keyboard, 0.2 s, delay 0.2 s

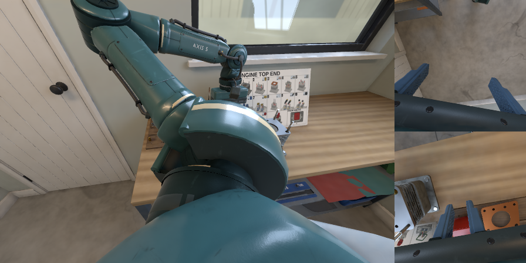R 107 285 402, 3 99 -11, -98 1 -19, 23. L -459 231 -36, 0 100 0, -22 0 -98, 110. Base. Head -77 40. Camera 454, 0 64 77, 100 0 0

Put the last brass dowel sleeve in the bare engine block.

R> a43 f14 w8 q1
